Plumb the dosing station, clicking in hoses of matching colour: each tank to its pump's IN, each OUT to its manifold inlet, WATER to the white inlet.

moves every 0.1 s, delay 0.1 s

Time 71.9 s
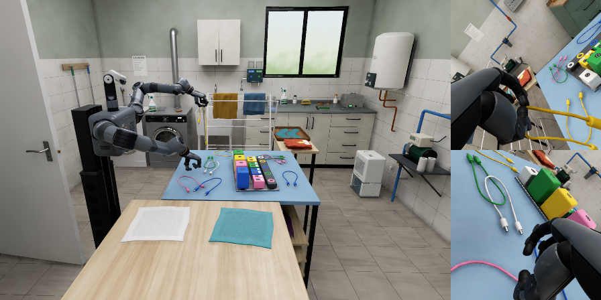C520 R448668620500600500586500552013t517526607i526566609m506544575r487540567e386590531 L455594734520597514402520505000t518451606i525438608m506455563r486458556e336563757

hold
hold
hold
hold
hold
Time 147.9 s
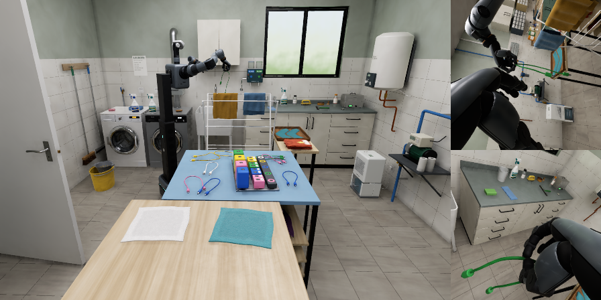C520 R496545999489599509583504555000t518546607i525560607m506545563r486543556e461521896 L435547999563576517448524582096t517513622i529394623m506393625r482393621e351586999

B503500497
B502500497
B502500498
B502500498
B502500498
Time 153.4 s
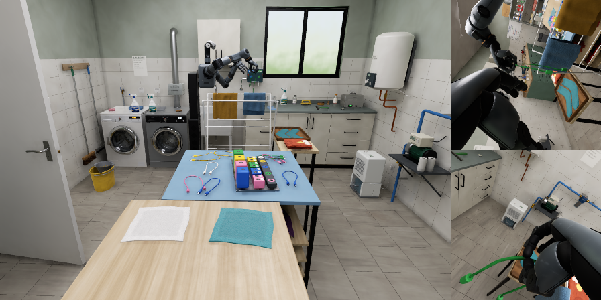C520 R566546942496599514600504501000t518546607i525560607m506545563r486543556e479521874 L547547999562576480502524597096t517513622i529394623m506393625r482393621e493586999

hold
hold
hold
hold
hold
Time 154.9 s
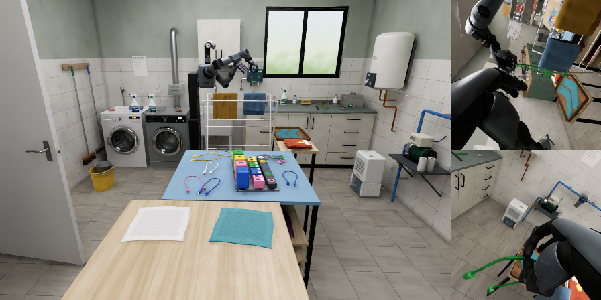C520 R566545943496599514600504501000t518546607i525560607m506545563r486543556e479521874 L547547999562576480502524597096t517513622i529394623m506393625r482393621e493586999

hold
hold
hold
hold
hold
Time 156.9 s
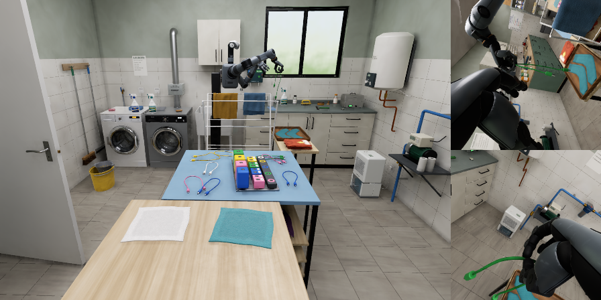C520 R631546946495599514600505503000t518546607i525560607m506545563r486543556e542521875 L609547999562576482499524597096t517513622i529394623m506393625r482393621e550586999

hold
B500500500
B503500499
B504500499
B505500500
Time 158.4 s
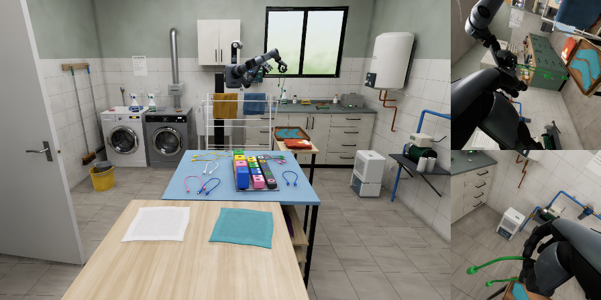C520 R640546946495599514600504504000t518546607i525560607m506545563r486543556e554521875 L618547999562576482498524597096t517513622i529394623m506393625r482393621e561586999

B510500501
B511500500
B511500500
B510500500
B510500501
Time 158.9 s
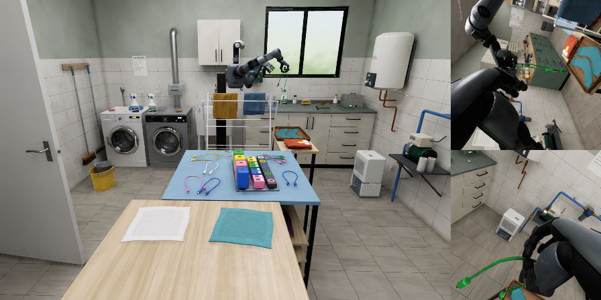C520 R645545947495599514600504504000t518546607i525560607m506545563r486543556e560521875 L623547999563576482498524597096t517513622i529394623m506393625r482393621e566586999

B510500501
B509500501
B508500501
B508500500
B507500500
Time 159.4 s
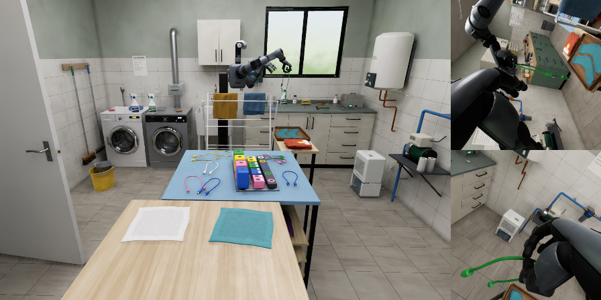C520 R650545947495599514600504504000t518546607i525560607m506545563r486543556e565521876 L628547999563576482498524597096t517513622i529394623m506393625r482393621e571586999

B506500500
B505500500
B505500500
B504500500
hold
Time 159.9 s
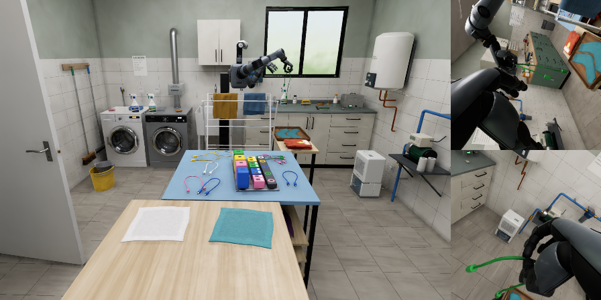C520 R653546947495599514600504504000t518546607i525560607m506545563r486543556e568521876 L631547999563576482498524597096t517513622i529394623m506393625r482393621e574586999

hold
hold
B501500500
hold
hold
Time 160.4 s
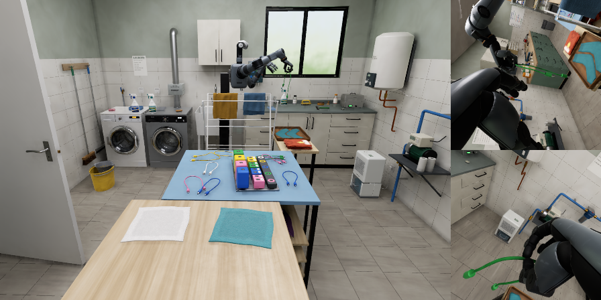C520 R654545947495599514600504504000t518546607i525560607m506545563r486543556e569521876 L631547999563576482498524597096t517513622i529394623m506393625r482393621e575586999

B501500500
B502500500
B503500500
hold
B503500501
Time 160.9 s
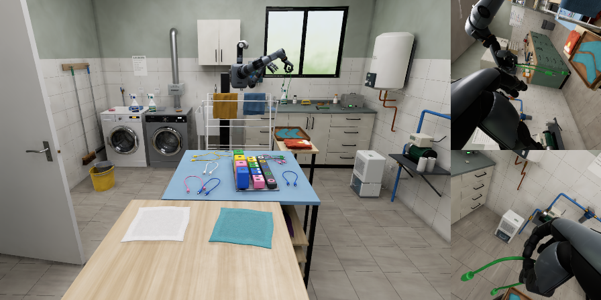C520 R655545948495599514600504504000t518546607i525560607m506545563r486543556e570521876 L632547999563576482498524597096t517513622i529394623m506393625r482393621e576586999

B503500501
B504500501
B504500500
B504500500
B504500500
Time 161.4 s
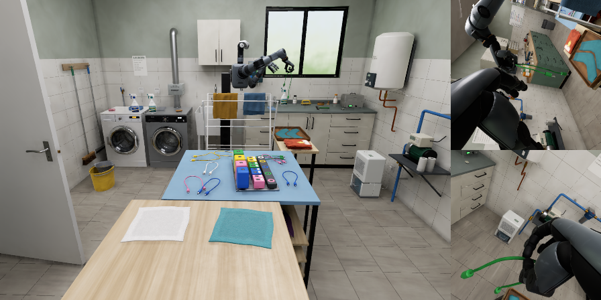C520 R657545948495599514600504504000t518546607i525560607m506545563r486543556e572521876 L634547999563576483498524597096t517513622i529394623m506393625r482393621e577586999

B504500500
B504500500
B505500500
B505500500
B505500501
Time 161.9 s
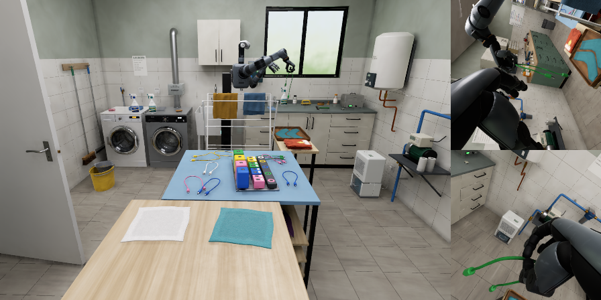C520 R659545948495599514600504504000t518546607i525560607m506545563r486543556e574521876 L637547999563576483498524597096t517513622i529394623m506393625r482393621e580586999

B505500501
B506500501
B506500500
B505500500
B505500500
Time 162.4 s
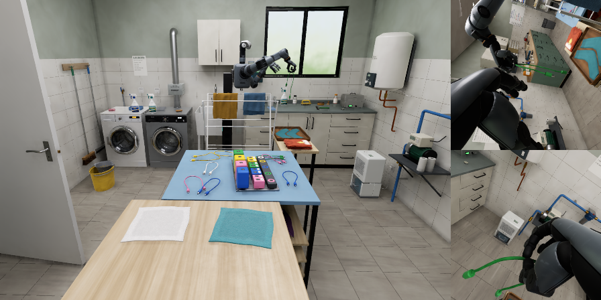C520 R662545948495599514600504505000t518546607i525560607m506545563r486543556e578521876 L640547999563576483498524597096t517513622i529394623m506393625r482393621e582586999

B505500500
B505500500
B505500501
B506500501
B506500501
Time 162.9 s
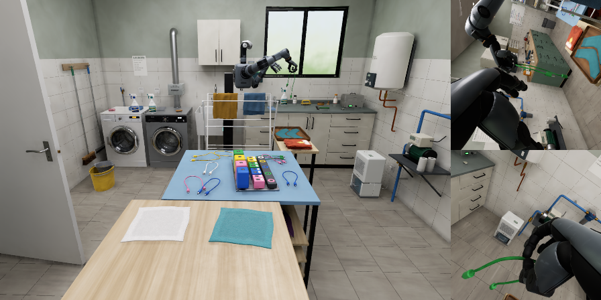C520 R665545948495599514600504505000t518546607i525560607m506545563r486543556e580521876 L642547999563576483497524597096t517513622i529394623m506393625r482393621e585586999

B505500500
B505500500
B505500500
B504500500
B504500500
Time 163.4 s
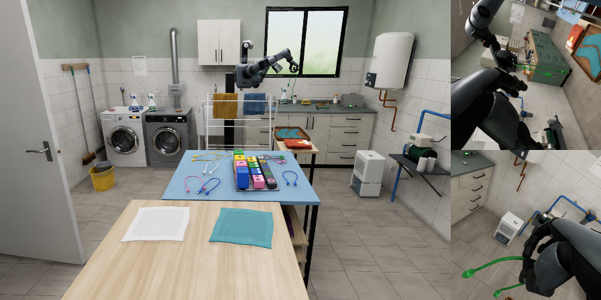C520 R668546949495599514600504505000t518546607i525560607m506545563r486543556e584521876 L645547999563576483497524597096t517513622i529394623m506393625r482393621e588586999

B504500500
B504500500
B503500500
B503500501
B503500501
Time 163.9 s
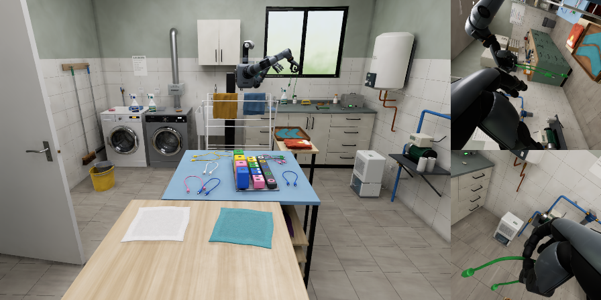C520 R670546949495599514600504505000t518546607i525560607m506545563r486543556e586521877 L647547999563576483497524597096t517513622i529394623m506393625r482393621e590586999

B503500500
B502500500
B502500500
hold
B501500500
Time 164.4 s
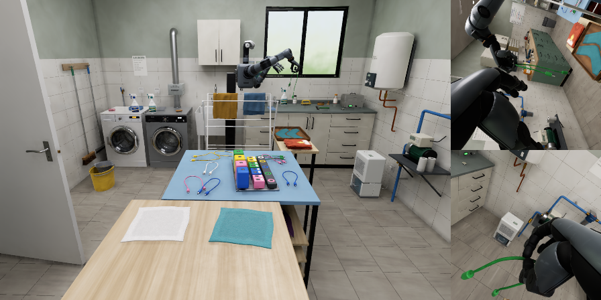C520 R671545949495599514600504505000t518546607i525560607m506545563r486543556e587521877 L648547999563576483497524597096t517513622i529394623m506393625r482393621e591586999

hold
hold
B502500500
B509500500
B521500501
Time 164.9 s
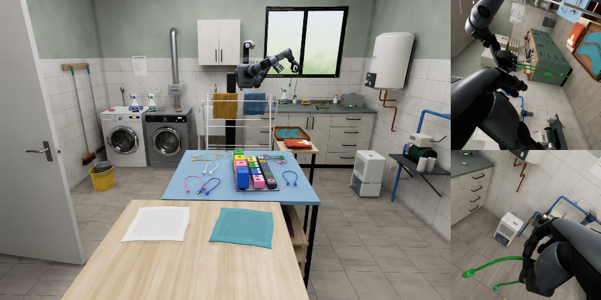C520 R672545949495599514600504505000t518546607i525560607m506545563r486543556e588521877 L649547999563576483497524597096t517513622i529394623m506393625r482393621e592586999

B532500502
B542500503
B550500504
B556501505
B559501505
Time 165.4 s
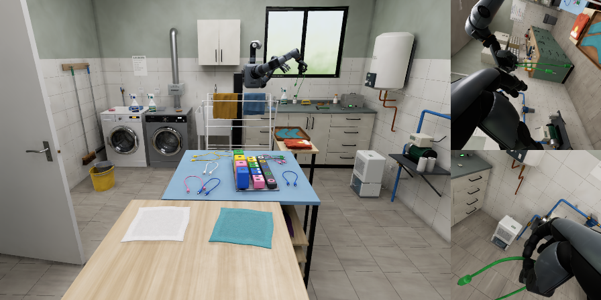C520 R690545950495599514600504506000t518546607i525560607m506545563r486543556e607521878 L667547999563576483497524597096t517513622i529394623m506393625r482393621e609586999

B560501503
B558500501
B553500502
B546500502
B538500503
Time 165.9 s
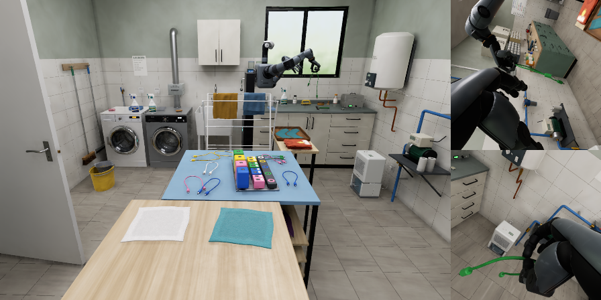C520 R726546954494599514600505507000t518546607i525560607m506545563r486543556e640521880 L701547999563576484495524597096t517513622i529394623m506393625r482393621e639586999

B528500502
B516500501
hold
hold
B501500500
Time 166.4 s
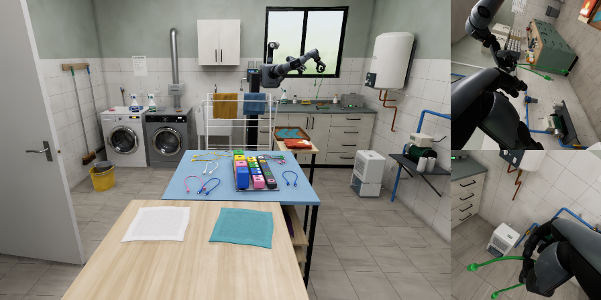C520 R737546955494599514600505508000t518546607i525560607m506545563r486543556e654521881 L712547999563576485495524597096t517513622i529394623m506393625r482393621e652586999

B503500501
B504500501
B505500501
B506500500
B507500500
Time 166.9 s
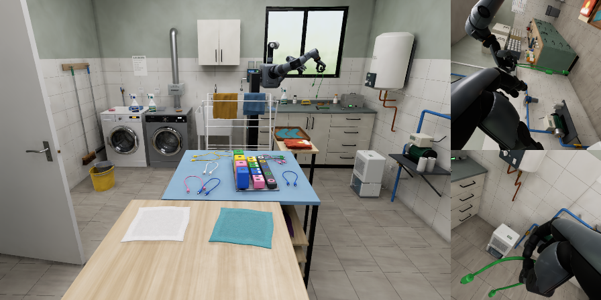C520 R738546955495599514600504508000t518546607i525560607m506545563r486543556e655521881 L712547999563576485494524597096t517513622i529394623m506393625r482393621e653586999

B507500500
B508500501
B509500501
B509500501
B509500500
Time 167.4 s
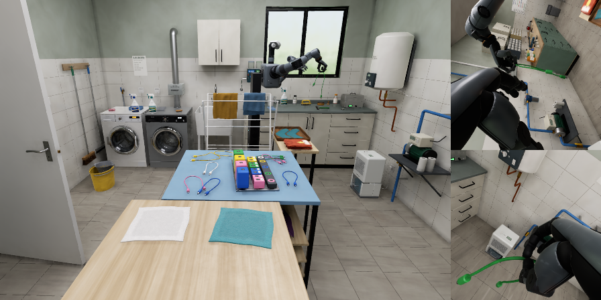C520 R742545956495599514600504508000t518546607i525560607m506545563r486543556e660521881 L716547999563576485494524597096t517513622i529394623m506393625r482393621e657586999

B510500500
B511500501
B511500501
B511500501
B510500500
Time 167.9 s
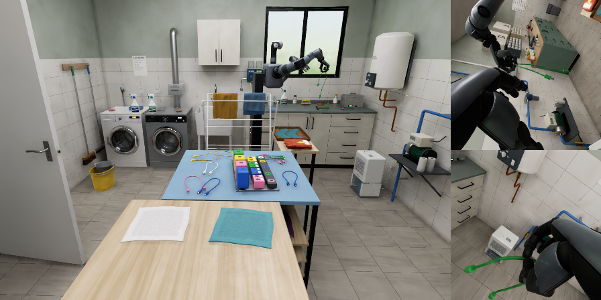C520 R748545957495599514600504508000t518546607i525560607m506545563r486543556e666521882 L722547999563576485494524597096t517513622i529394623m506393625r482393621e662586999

B510500500
B510500501
B510500501
B510500501
B509500500
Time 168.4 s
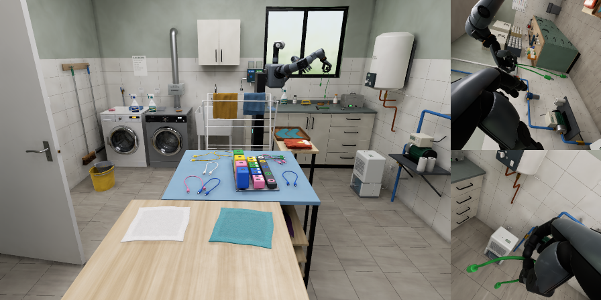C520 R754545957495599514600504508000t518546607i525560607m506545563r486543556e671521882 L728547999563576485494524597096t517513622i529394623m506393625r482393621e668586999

B508500500
B508500500
B507500501
B506500501
B505500501
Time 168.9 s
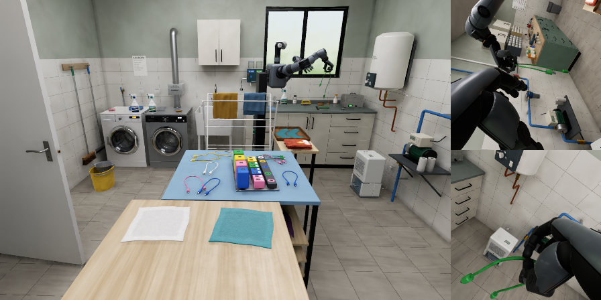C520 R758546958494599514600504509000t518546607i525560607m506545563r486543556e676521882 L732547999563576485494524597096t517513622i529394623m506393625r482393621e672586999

B504500500
B503500500
B502500500
hold
hold
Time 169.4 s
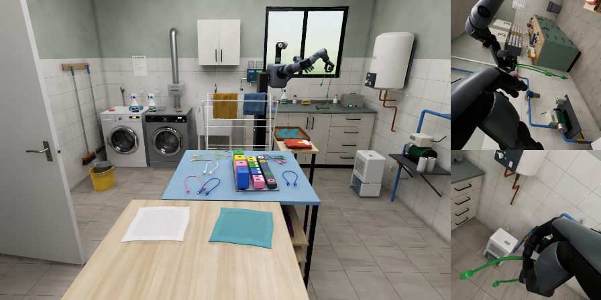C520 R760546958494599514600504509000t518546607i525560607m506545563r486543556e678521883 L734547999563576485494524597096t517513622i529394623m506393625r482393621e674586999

B501500500
hold
B501500500
B501500500
B502500500
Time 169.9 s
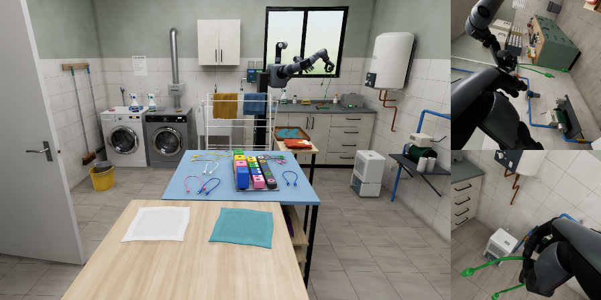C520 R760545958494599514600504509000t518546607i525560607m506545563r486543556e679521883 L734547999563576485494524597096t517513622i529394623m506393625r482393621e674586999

B503500500
hold
B503500500
B503500500
B504500500
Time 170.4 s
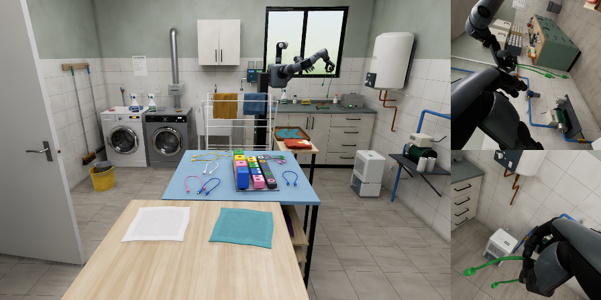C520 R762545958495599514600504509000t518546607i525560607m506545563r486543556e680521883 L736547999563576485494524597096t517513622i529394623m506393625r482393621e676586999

B504500500
B504500501
B504500501
B504500501
B504500500
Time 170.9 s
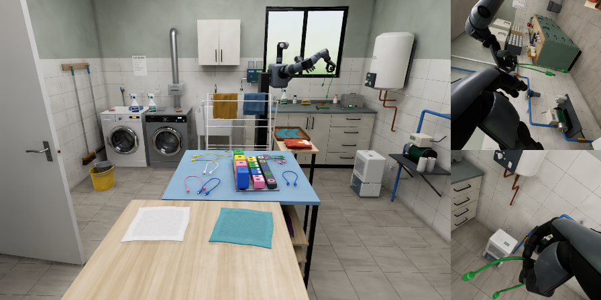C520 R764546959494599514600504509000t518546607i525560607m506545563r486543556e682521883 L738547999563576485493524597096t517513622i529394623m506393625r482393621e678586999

B505500500
B505500500
B505500500
B505500500
B506500500
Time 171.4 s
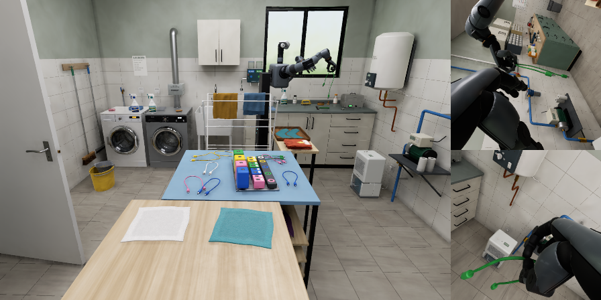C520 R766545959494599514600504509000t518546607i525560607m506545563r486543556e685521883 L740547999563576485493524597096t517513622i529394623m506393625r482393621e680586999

B506500501
B505500501
B505500501
B505500500
B506500500
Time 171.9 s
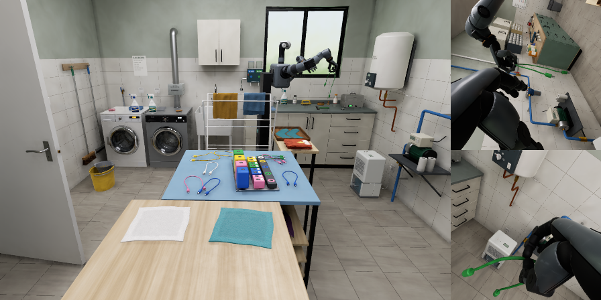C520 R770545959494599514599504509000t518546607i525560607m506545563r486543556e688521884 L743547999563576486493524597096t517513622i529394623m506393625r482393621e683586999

B506500500
B505500500
B505500500
B505500500
B505500500
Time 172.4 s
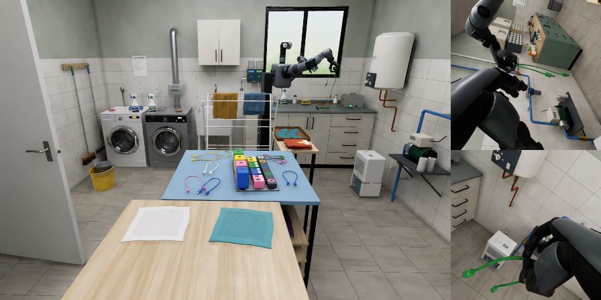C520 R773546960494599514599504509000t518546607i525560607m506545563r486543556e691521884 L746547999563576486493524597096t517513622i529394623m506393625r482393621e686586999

B504500501
B504500501
B504500501
B504500500
B504500500
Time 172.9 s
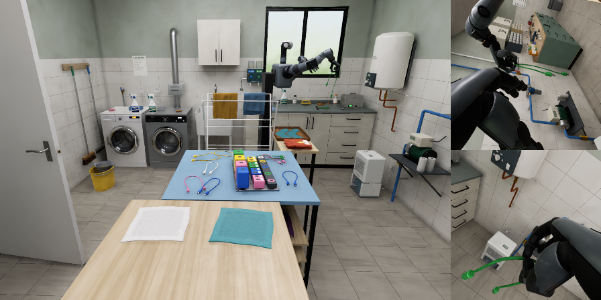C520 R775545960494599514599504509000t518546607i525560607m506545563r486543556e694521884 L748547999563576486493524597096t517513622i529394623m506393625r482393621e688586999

B504500500
B503500500
B503500500
B503500500
hold
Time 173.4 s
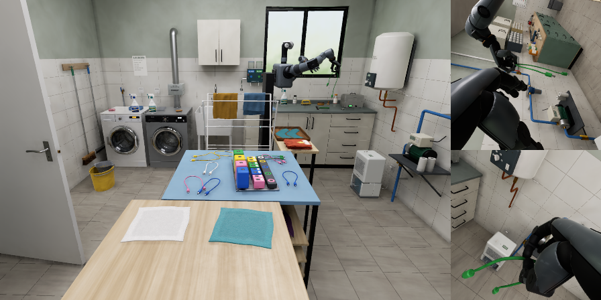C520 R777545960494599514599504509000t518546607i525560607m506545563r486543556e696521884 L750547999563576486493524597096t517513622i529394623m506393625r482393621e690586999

B502500500
hold
hold
hold
B501500500
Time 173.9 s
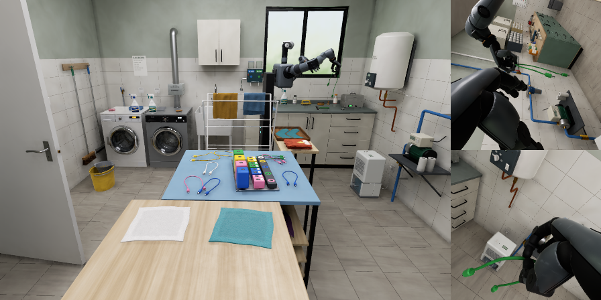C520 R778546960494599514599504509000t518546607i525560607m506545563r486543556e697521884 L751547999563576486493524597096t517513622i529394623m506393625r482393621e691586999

B505500500
B515500501
B530500502
B542500503
B546500504
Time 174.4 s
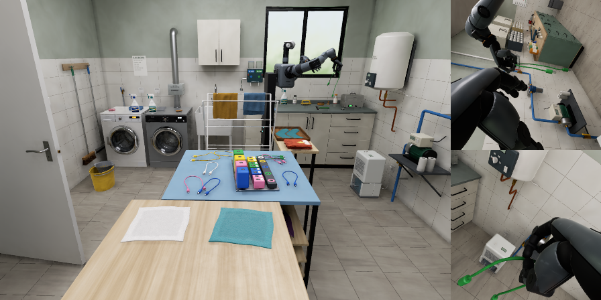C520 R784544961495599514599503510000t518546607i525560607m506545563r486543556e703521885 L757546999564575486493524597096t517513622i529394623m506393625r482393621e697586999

B543500504
B534500503
B520500501
B509500497
B509500486
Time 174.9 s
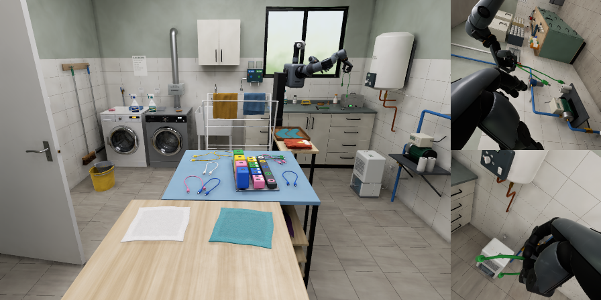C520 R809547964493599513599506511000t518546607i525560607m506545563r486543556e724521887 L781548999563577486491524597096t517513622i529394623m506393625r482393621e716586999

B518500471
B529499455
R514506497 L514504497 B539498443
R521509496 B547497435
B552497431
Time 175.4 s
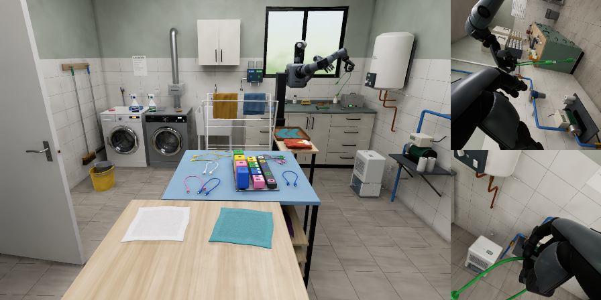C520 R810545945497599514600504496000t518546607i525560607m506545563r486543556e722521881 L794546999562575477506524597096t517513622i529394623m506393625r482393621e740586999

L502500497 B553497429
B551497429
B548497432
Ri499487494 B544497439
B538498449
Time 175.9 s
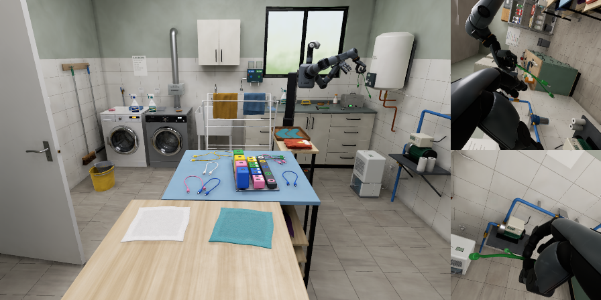C520 R818545907500599515595504470000t518546607i525560607m506545563r486543556e716521870 L825547991553576462531524592096t517513622i529394623m506393625r482393621e792586999

B529499462
R502500503 B519499476
Rt502515490 L495498505 B508500489
R492495506
L491497506 B500500500
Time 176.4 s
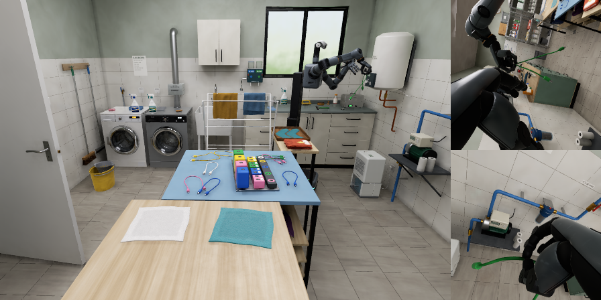C520 R821546891501599515592505460000t518545608i525560608m506545563r486543556e712521865 L836547973548576457541524588096t517513622i529394623m506393625r482393621e814586999

B502500498
B504500495
B505500492
B506500491
B506500490
